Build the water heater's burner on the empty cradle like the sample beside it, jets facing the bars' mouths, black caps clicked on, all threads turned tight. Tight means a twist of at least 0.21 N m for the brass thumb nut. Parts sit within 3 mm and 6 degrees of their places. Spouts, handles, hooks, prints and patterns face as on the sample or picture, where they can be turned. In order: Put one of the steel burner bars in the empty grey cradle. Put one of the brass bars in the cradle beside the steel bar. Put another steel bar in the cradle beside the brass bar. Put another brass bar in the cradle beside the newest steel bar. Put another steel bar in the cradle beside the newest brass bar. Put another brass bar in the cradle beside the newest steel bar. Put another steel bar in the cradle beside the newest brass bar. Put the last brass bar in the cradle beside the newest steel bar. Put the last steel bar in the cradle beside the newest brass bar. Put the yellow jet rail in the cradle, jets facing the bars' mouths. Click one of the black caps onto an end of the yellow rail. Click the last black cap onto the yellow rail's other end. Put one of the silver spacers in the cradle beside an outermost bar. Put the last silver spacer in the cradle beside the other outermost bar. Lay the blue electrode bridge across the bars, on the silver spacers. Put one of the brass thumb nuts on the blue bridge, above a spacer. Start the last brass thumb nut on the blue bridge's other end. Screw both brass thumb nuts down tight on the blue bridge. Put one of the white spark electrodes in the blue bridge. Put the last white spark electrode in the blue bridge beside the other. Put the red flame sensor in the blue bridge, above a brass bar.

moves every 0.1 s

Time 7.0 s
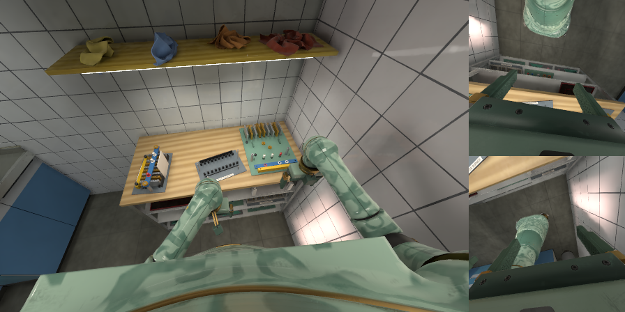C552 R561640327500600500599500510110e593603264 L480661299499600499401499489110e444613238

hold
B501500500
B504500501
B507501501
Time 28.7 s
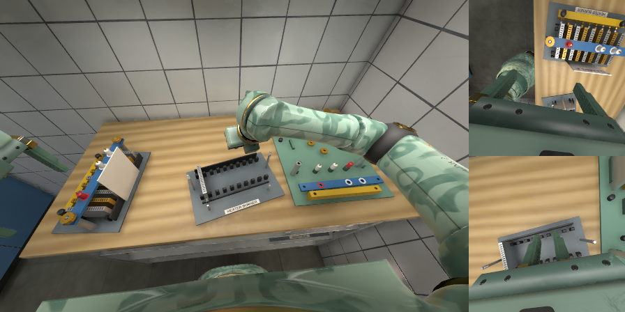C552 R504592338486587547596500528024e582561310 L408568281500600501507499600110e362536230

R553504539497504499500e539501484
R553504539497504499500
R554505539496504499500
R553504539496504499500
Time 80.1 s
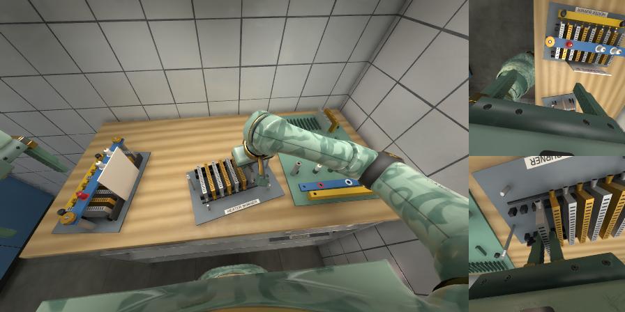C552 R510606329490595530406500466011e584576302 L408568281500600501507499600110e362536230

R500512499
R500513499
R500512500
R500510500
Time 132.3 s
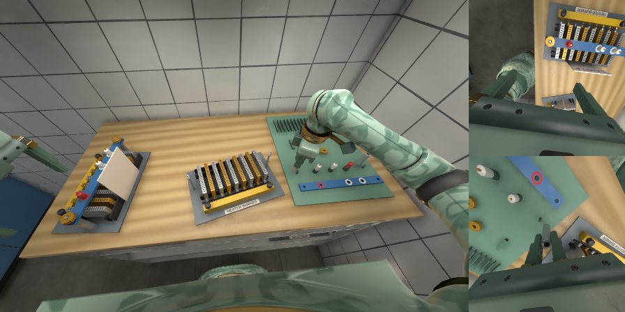C552 R552604330500600502457501410017e609572289 L408568281499600501507499600110e362536230

R469466495500497500500
R453474492500494500500
R443480490499492500500
R441482490499490500500
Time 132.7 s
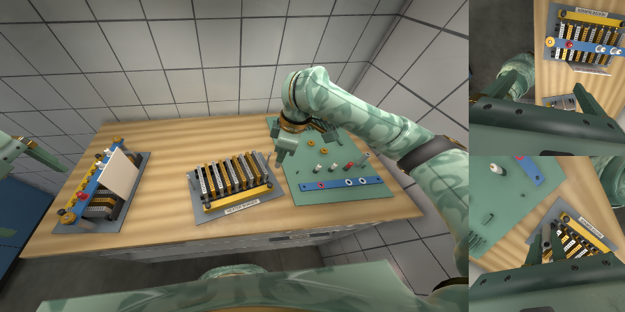C552 R531593326501600501466501406017e599562303 L408568281499600501507499600110e362536230

R440483490500488501500e455477531
R440483489500488501500e452478526
R440483489500488501500
R439483489500488501500
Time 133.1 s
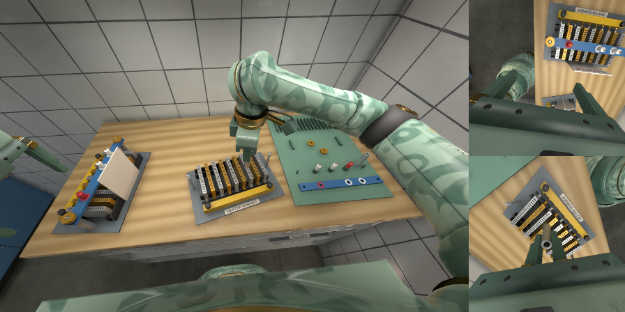C552 R505586321501600501484501401017e577553314 L408568281499600501507499600110e362536230

R439483490500488501500
R439483490500488501500
R440484489500488501500
R441488489500489502500e444488495
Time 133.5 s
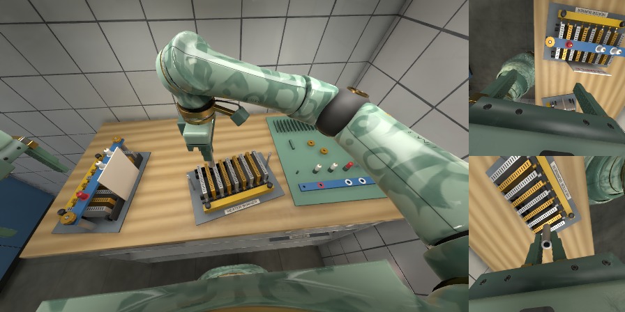C552 R479579317501600501502501400017e551546317 L408568281499600501507499600110e362536230

R449501491500492502500
R459515493500495501500
R475520495500497501500
R488518498
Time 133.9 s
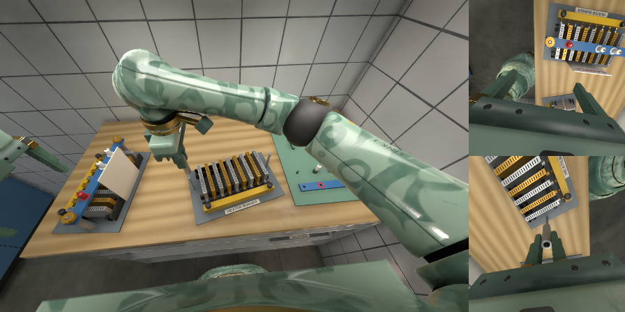C552 R465584314501600501508500400017e534548312 L408569281500600501507499600110e362536230

R496510500
R499503499
R500500499
hold
hold
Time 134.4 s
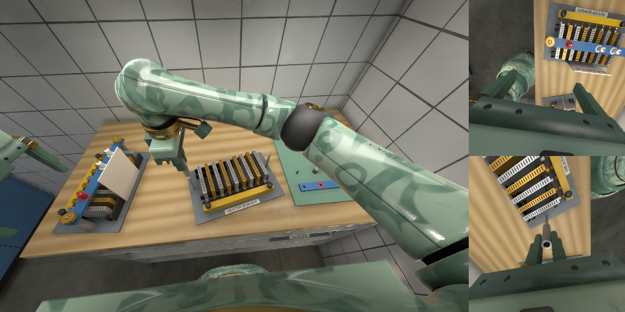C552 R464587314500600501508501400017e533551312 L408568281500600501507499600110e362536230

hold
R501500500
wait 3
R501502499
R500505499501500501500
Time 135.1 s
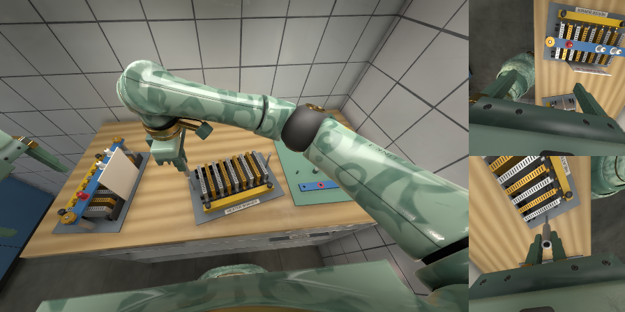C552 R464587314500600501508501400017e534551312 L408568281500600501507499600110e362536230

R500508500
R500510500
R501514499
R501519499
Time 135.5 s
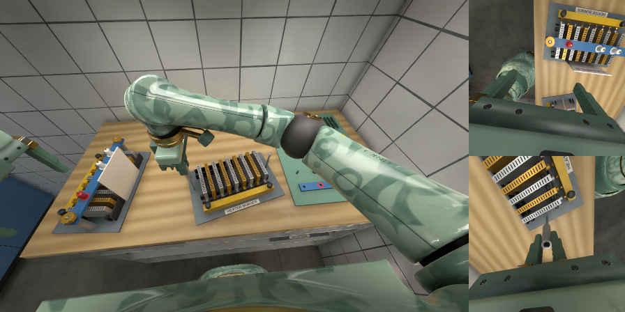C552 R464593314499600501508501400017e534556311 L408568281500600501507499600110e362536230

R500524500
R500528500
R500529500e500526490
R501528500
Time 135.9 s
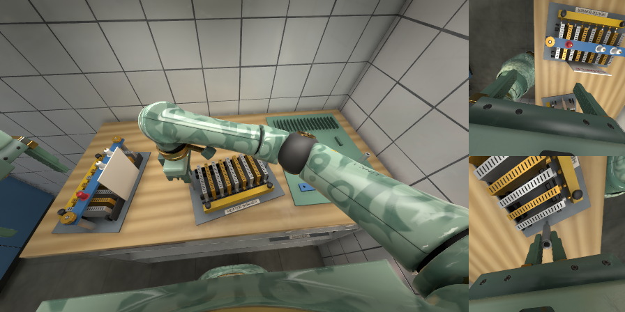C552 R464606314500600501508501400017e534565307 L408568281500600501507499600110e362536230

R501524499
R501518500
R501512500
R501507500
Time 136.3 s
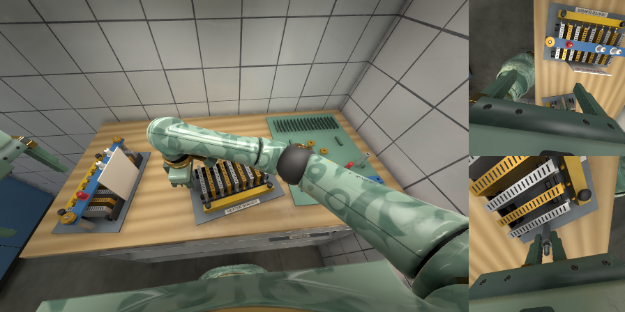C552 R464613314500600501508501400017e535572304 L408568281500600501507499600110e362536230

R501503500
hold
hold
R501501500500500500510
R501501500500500500508
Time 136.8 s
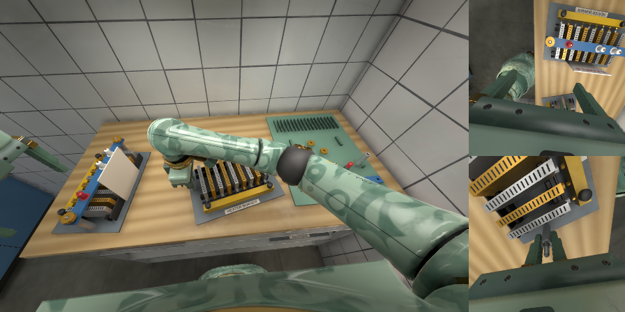C552 R464613314500600501508501400027e535572304 L408568281500600501507499600110e362536230

hold
hold
R500494499
R500485499
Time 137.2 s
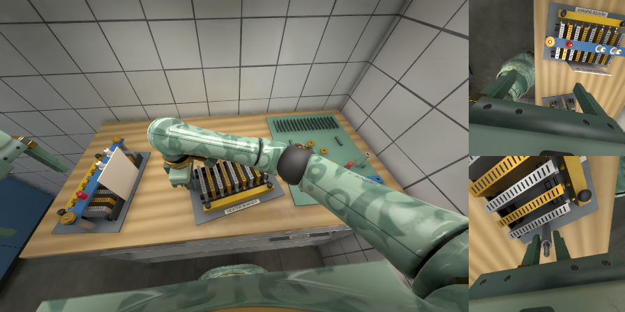C552 R464613314500600501508501400025e535572304 L408568281500600501507499600110e362536230

R501471500
R501456500
R510451501
R526458504499501500500
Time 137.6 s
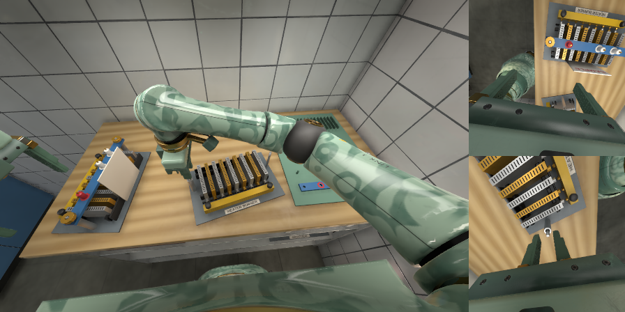C552 R467594314499600502508502400025e537559310 L408568281500600501507499600110e362536230

R543473507499504500505
R557489509499509500500e555493511
R565500510499513499500e563500506
R568504511499517499500e566500500
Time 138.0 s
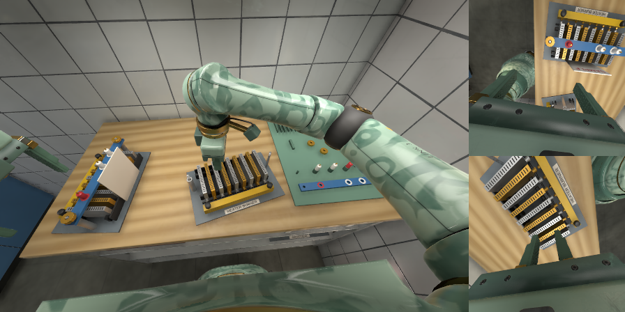C552 R491590319499600502493501400030e558554316 L408568281500600501507499600110e362536230

R568504511499519499500e566499494
R568503510499519499500
R568503510500519499500
R568504511500520499500
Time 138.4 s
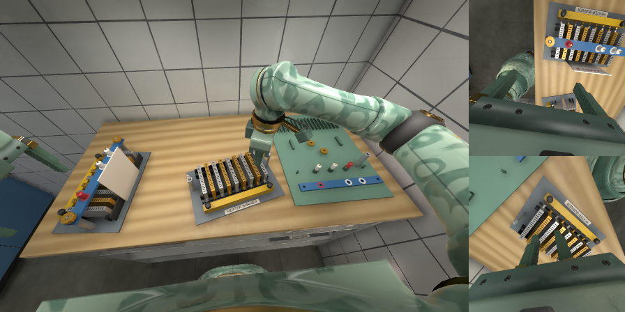C552 R521591324499600502465501406030e587554311 L408568281500600501507499600110e362536230

R568504511499520499500
R568504511499520499500
R568503510500519499500e548498464
R568503510500519499500e544499461
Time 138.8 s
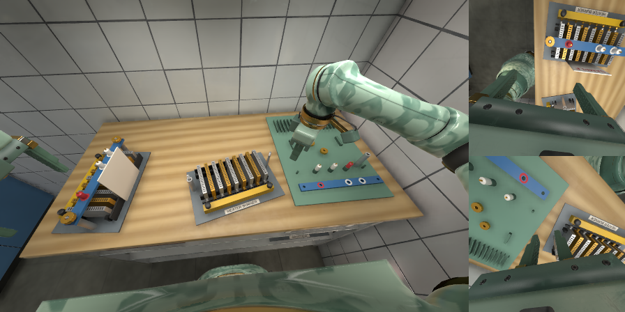C552 R546592329499600501442501418030e610553297 L408568281500600501507499600110e362536230

R568503511500520500500
R568503511500520500500
R568503510500519499500
R567503510500519499500
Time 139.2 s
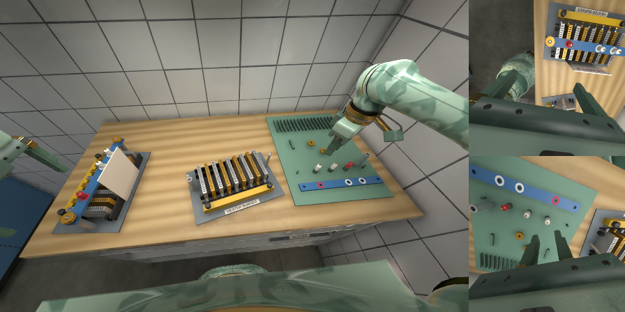C552 R580593334500600501419500442030e625550281 L408568281500600501507499600110e362536230

R566503511500519499500
R567503511500519499500
R564506510500515499500
R557512509500510499500
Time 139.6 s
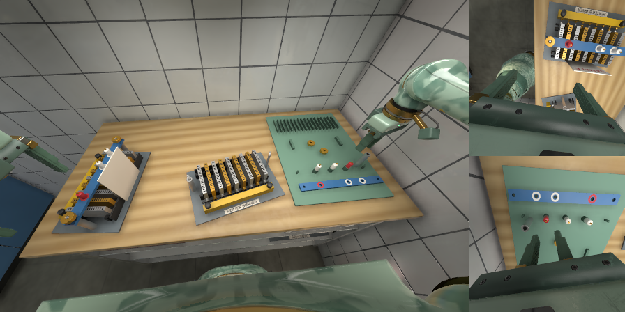C552 R608596339500600500407500463030e631546271 L408568281500600501507499600110e362536230

R543516507500505499500
R525518504
R511514502501500500500
hold
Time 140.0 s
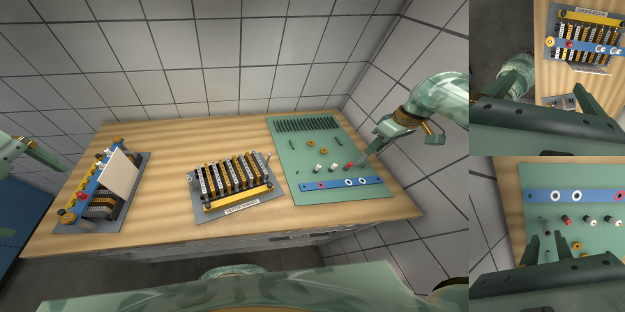C552 R618602341500600501406500466030e632547269 L408568281500600501507499600110e362536230

R500501500
hold
hold
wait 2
R499499499
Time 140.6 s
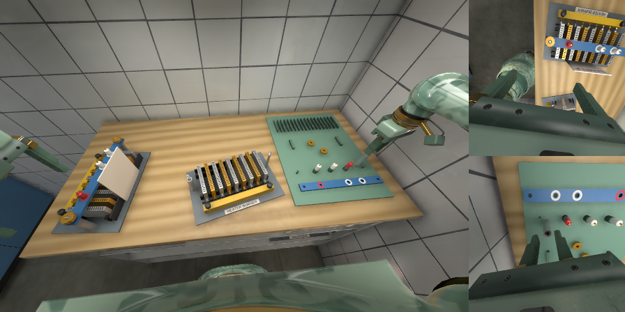C552 R618602341500600501406500466030e632547269 L408568281500600501507499600110e362536230

hold
R499500500
hold
hold
R501505499
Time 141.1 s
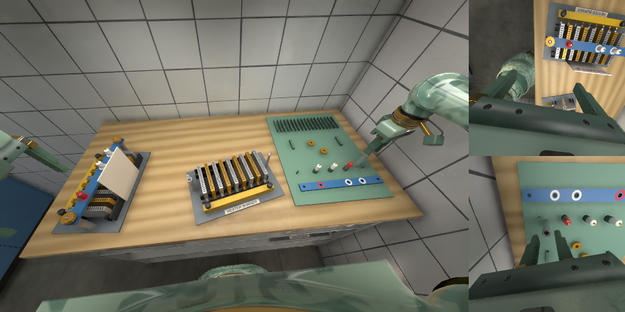C552 R617602341500600501406500466030e632547269 L408568281500600501507499600110e362536230

R501513499500500499500
R501521500
R500525500
R500518500
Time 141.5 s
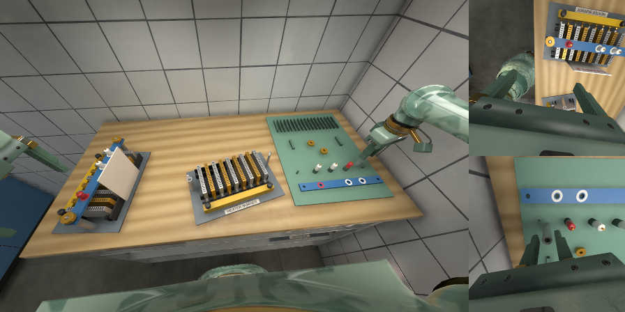C552 R618611341501600501406501466030e631549269 L408568281500600501507499600110e362536230

R500508499500500500470
R500502499
hold
hold
R500499500
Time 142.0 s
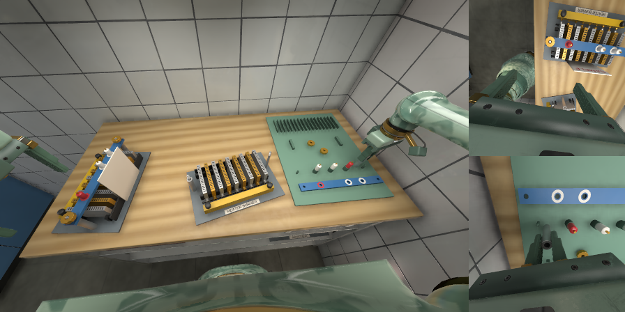C552 R618613341501600501406501466017e631550270 L408568281500600501507499600110e362536230

R500493500
R499483500
R496470500
R489461499
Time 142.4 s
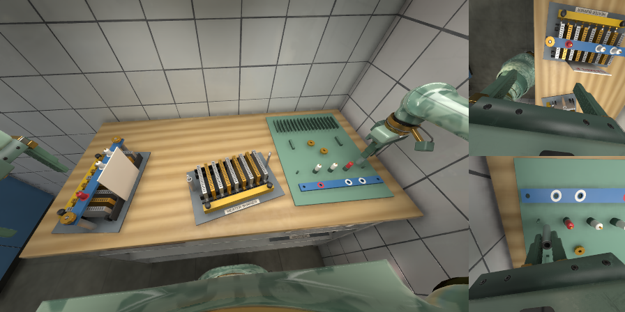C552 R617608341501600501406501466017e632548269 L408568281500600501507499600110e362536230

R473465499
R457473499
R445479498
R441483498
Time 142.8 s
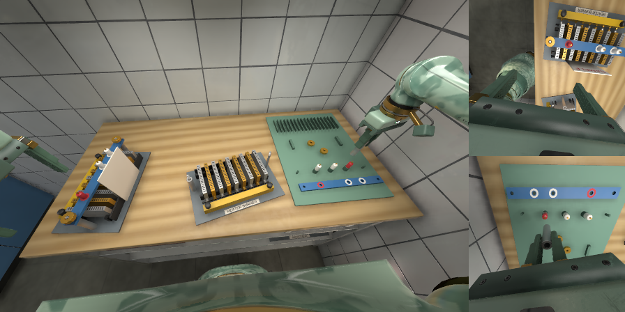C552 R600593340501600501406502466017e630547274 L408568281499600501507499600110e362536230

R440484498
R439484498
R439484498
R440484498
